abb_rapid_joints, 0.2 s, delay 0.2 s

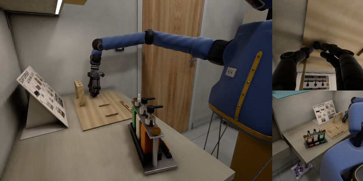R joints 111 56 -119 82 -67 20 -2, 871 -524 39, 15 21 -97, -51 86 10, 23, tips 0 -24 176, 15 23 178, -15 20 177. Torso joints 557. Base. Camera 733 552 401, -17 -93 -31, -98 18 0
MoveAbsJ [111.3,56.1,-119.1,81.6,-67.2,19.9,-2.5], vmax, fine, tool0;
g_MoveTo 23.4;
Set_thumb [0.0,-24.4,176.3];
Set_index [15.2,23.3,177.8];
Set_middle [-15.2,19.8,176.9];
Set_torso [557.4];
Set_base [0.0,0.0,0.0];

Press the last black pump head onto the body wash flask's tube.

MoveAbsJ [113.3,55.4,-119.5,81.6,-69.3,20.3,-7.5], vmax, fine, tool0;
g_MoveTo 36.8;
Set_thumb [0.0,-30.6,176.2];
Set_index [15.2,29.2,178.3];
Set_middle [-15.2,29.0,178.1];
